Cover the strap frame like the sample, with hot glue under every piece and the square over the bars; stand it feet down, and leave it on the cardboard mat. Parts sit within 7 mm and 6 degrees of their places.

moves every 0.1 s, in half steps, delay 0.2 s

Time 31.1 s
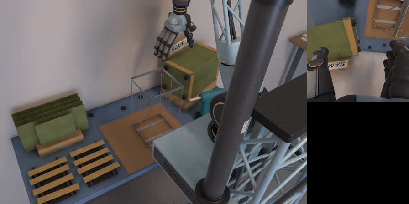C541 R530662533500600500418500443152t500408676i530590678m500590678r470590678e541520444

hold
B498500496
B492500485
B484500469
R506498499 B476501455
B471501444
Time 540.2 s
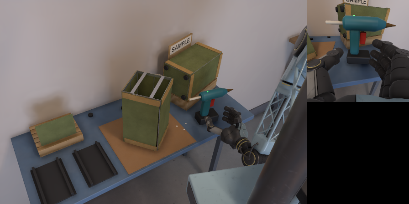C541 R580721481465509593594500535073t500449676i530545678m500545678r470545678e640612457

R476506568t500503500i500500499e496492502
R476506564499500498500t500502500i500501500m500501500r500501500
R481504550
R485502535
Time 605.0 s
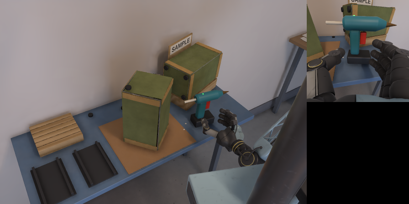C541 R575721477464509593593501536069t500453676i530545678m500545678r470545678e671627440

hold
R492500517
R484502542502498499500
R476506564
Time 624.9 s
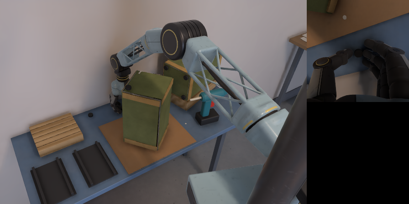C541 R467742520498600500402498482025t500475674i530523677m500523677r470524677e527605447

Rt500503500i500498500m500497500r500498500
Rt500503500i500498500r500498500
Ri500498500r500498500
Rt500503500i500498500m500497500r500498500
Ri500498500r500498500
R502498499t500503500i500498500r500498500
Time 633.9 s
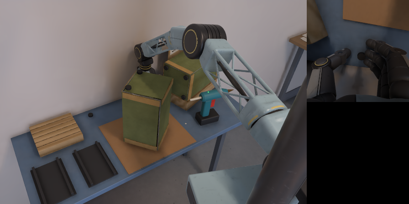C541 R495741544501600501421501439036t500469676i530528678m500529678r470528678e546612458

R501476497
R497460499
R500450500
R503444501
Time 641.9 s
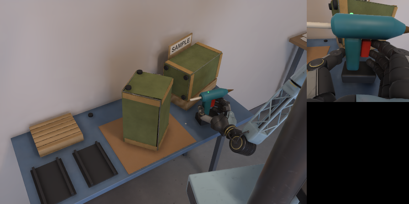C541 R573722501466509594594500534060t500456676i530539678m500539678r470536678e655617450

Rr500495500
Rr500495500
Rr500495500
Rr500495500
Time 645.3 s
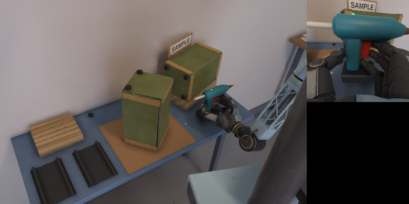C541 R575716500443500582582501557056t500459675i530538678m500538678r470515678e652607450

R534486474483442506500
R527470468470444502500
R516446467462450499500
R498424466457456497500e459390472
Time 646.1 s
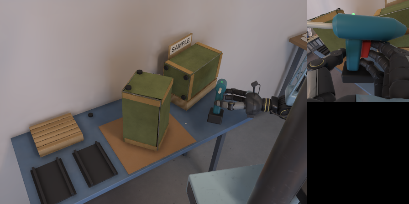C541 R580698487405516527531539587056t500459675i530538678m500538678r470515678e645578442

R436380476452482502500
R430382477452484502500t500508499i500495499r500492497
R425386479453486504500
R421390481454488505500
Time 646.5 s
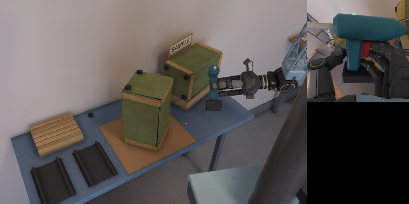C541 R566671480403522503519571568055t500460675i530538678m500538678r470516678e627550430

R416394485454490505500
R412398485454494505500
R406404486455496507500
R403414485453498508500
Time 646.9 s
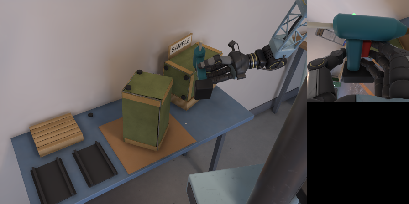C541 R550651477402519490513589544055t500460675i530538678m500538678r470516678e617541423

R405428488454500510500
R414446489457504511500
R430474492459508512500
R449494494466510513500
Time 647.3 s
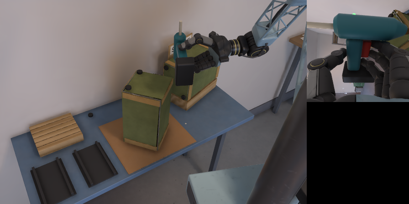C541 R527632473402508484507599508055t500460675i530539678m500538678r470517679e605533416

R475502498480508509500
hold
Rm500495499r500490496
R503498501500500500500
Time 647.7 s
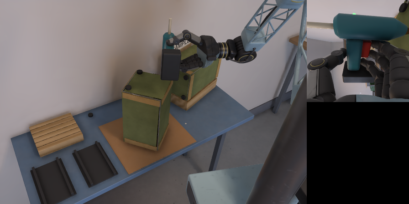C541 R520632473401500488501600491054t500461675i530539678m500538678r470517679e604535419

hold
R503502501t500511498i500492499m500493499r500488495
R503514503t500520495i500488497m500488497r500484493e495510513
R505522511t500524493i500485497m500486497r500481492
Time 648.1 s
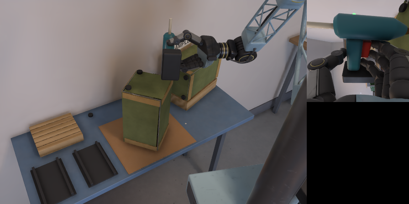C541 R520632473401500488501600492054t500461675i530539678m500538678r470516678e604535419

R510514526t500525493i500485497m500485497r500479492
R513502534m500488498r500477491
R510496522r500476490
Ri500489498r500475490
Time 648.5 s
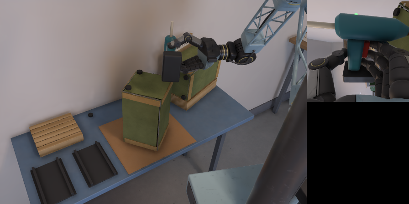C541 R522635477401500488501600492046t500464675i530534677m500533677r470518679e604538422

hold
hold
hold
R500496500t500520495i500491499m500492498r500480493
R500492500t500516497i500493499m500494499r500482494
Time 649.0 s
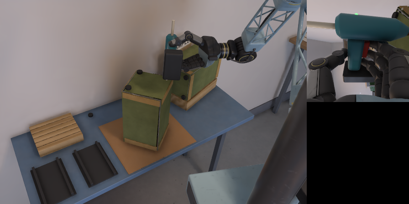C541 R522635478401500488501600492046t500464675i530534677m500533677r470518679e604539423

R500480500t500513498i500494499m500495499r500484494
R505472498502502499500t500510498i500495499m500495499r500484494
R530488499514508498500t500509498m500495499r500485495
R560518501530514493500t500509498i500495499m500495499r500485494
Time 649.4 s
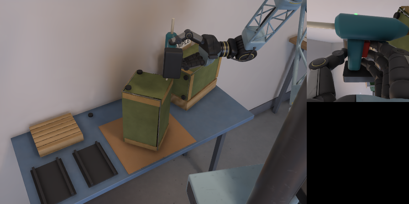C541 R523632479401501489502600492049t500463676i530536678m500535678r470518679e604536421

R581550509535518491500t500508498m500495499r500485494
R587572513538518487500
R590596521541520484500m500495499
R593612526545522482500t500508499i500495499
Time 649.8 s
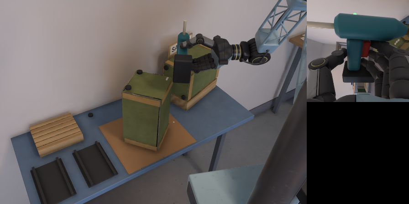C541 R538642481400509502509598517052t500461676i530537678m500536678r470517679e610536419

R587620528547522479500
R579622530547524479500m500495499e541556547
R566618529545524478500r500487495
R558614531545526478500
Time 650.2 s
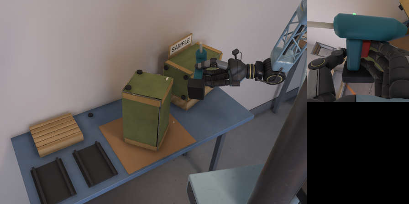C541 R557668487404518524527584546053t500460676i530537678m500536678r470516678e621547429

R550606528545526478500e528570551
R543600527542528477500e513576553
R532594527542532477500e513580553
R527586525542534477500e516586550
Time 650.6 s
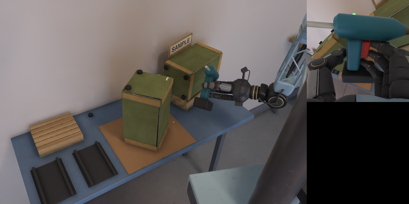C541 R568689494413520545546563562053t500460676i530537678m500536678r470515678e627559438

R521576523541538475500
R511562519540542471500
R501548513537546470500
R494534507534548469500
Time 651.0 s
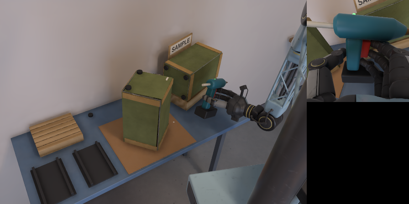C541 R574709500435516574575528560054t500460676i530537678m500536678r470515678e630583451

R485526500528548470500
R486526498517534479500
R492532497507516492500m500496499r500490496e497562519
R500530500e517550508
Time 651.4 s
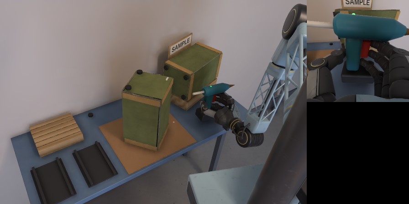C541 R573716501462510592592502538054t500459676i530537678m500536678r470514678e625595458

R500526500t500509498i500496499m500497499r500492497e513534505
R497516499t500504500i500498500m500499500r500497499
R500508500t500499500i500501500m500500501r500501500
Rm500500501
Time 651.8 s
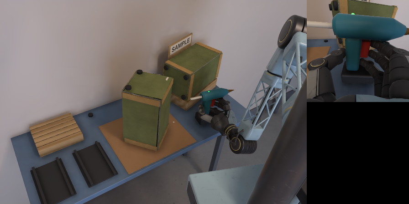C541 R573722501465509593594500535056t500458676i530537678m500537678r470514678e626606461

Ri500501500m500500499
Rt500501500i500501500m500500499r500501500
Rt500499500i500502500m500502500r500503500
Rt500495500i500506500m500505500r500507500
Rt500491499i500509500m500510500r500514500
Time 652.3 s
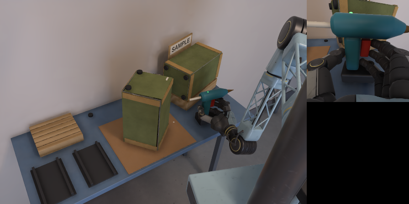C541 R573723501465509593594500535061t500455677i530539678m500539678r470516678e626607461

R502504499t500491499i500509500r500518500
R504506498t500495499i500505500m500505500r500517500
R504504494t500499500i500501500m500501500r500515500e516506497
R505500487t500502500i500499500m500499500r500513500e533508491
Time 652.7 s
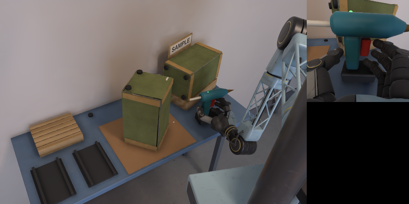C541 R574724501465509593594500535077t500448676i530548678m500547678r470530678e626608461

R512500468t500503500i500498500e549514487
R518500448t500504500e570522479
R523494428t500503500m500499500e576526474
R526488422502498499500t500501500i500499500r500498500e558518478
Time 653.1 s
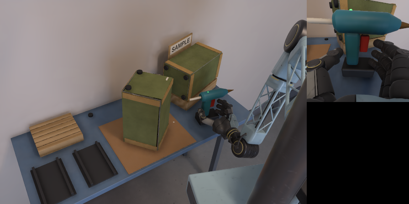C541 R576724494466509593594500535075t500449676i530547678m500547678r470545678e636611458

R518480443495490494500t500504500i500495500m500495500r500494500e538470476
R508470474487480486500t500507500i500492500m500492500r500491500e510412474
R506464489484476483500t500510500i500489500m500489500r500489500
R503466492481474482500t500512500i500489500m500488500r500489500
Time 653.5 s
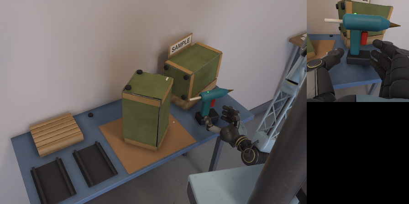C541 R580721483462513592592498539070t500452676i530545678m500545678r470542678e645611454

R501462493483474481500t500512500i500489500m500489500r500495500
R497454493485470482500t500505500i500495500m500495500r500495500
R491450495489466485500t500505500i500496500m500496500
R488446499491464484500i500499500m500499500r500498500
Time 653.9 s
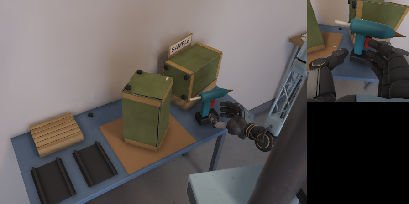C541 R580712480446531578581491559043t500465676i530531678m500531678r470532678e638578446

R490446498491462484500t500501500
R481438502493458484500t500501500
R468428508495450485500t500504499i500498500m500498500r500498500
R462420513497446484500t500502500i500499500m500499500r500499500
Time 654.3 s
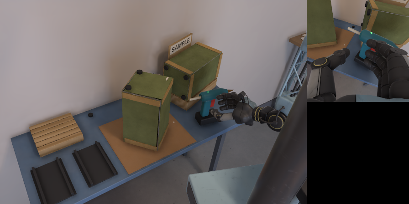C541 R576700479431542559560488579041t500466676i530530678m500530678r470530678e628555434

R455418518500444480500t500503499i500498499m500498499r500498499
R445416525501440478500t500501500i500500499m500500499r500501500
R436416529503438477500i500501500m500501500r500501500
R426416536504434474500m500501500
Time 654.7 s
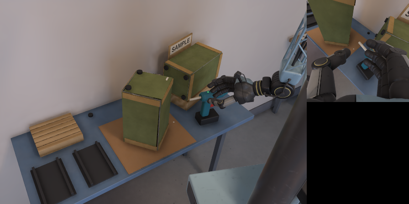C541 R566683482420554527521482596036t500469676i530528677m500528677r470528678e614538421

R416414542507432471500i500500501m500500501
R408420548510432469500
R404430550512434468500
R404440554513436466500
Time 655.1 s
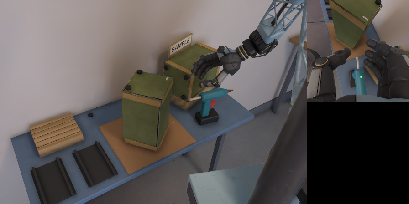C541 R550666490429570492469478592037t500469676i530529678m500529678r470529678e597532416

R403452557516438462500
R402462560518440463500e401530525
R403478562520442462500
R403494566523442459500
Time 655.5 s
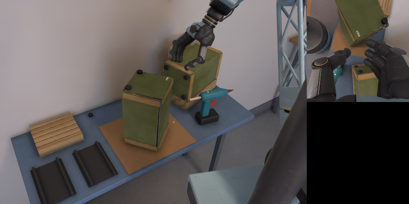C541 R532656500455586475430483569036t500469676i530529678m500529678r470529678e583534419

R401514571528440459500
R401540578531438457500
R408570583534438458500
R419602583535442465500
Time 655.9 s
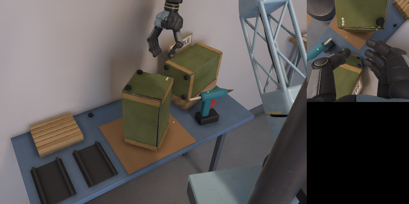C541 R510657517498599483403502524036t500469676i530529678m500529678r470529678e554550428

R436628577530446473500
R457644570523452483500
R473654561516458493500
R489658549507466501500e479588540
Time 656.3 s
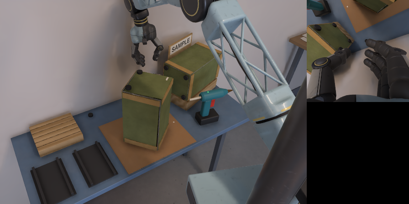C541 R496677533519598505402520491036t500469676i530529678m500529678r470529678e537566434

R499652538499472512500
R506638528490478518500
R511618519486484522500
R511596510480488524500
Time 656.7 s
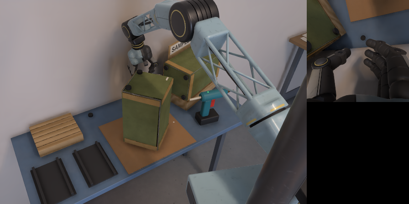C541 R493709543515598512407518469036t500469676i530529678m500529678r470529678e532586443

R509568505481494522500
R508534503491498513500
hold
R502502495499500503500
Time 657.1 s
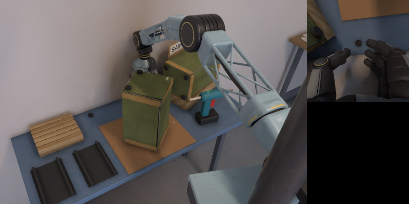C541 R494726545501600500408501461036t500469676i530529678m500529678r470529678e541602454

R504504498
R504518498
R504550494499500503500
R506570493497500503500
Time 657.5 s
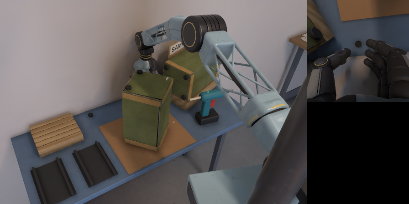C541 R494727545500600500408500461036t500469676i530529678m500529678r470529678e543603455

R505564498
R502544499501500502500i500499500m500499500
R499528498t500503499i500497499m500497499r500498499
R500516500t500501500i500499500m500499500r500500501
